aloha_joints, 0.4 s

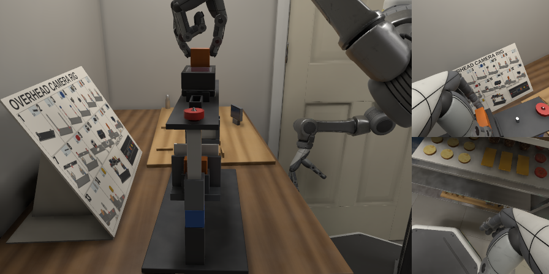R joints 2 14 -33 97 -155 87 -162, 300 -20 556, -62 1 -78, 73 36 -58, 104, tips 9 -10 133, 25 112 135, 7 113 135, -11 113 131. L joints -21 73 64 112 79 -98 39, 366 691 1130, 13 -24 -96, -82 -57 3, 20, tips 14 -23 134, 16 -69 135, 7 -49 67, -11 -47 60. Torso joints 670. Base. Camera 7 1220 1177, 51 -79 -33, -84 -54 0
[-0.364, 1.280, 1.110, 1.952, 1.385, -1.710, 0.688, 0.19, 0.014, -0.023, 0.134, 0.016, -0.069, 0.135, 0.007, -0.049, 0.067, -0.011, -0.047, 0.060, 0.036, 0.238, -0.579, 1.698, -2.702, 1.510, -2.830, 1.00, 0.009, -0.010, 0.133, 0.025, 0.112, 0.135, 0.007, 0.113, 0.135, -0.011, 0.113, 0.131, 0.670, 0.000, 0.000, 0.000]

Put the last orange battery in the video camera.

[-0.367, 1.263, 1.098, 1.961, 1.373, -1.697, 0.683, 0.04, 0.013, -0.045, 0.128, 0.020, -0.048, 0.128, 0.007, -0.049, 0.068, -0.011, -0.046, 0.060, 0.036, 0.238, -0.579, 1.698, -2.702, 1.510, -2.830, 1.00, 0.009, -0.010, 0.133, 0.025, 0.112, 0.135, 0.007, 0.113, 0.135, -0.011, 0.113, 0.131, 0.670, 0.000, 0.000, 0.000]
